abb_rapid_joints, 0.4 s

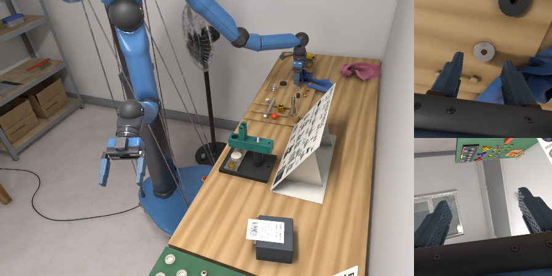R joints 63 -6 131 -8 -61 7, 279 -656 1107, 31 -85 -42, 94 34 0, 94. L joints 32 33 53 0 -86 -32, 543 501 847, 0 1 -100, 1 100 1, 54. Torso joints 749. Base. Camera 802 -1102 1717, -37 70 -61, 91 40 -10
T_ROB_R: MoveAbsJ [62.6,-5.5,131.0,-7.7,-60.9,7.0], vmax, fine, tool0;
T_ROB_R: g_MoveTo 94.0;
T_ROB_L: MoveAbsJ [31.5,33.1,52.9,-0.2,-85.9,-31.9], vmax, fine, tool0;
T_ROB_L: g_MoveTo 53.7;
Set_torso [748.6];
Set_base [0.0,0.0,0.0];

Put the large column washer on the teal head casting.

T_ROB_L: MoveAbsJ [31.7,35.1,45.7,-0.1,-81.1,-32.1], vmax, fine, tool0;
T_ROB_L: g_MoveTo 49.7;
